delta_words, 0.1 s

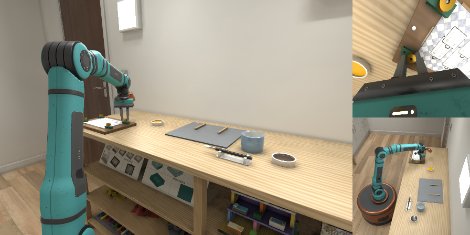R -324 288 1207, -1 100 0, -100 -1 -7, 23. Base. Camera 1180, 0 23 97, 100 2 0

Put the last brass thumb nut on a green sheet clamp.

R down 1 cw 35 close 23 B500500500
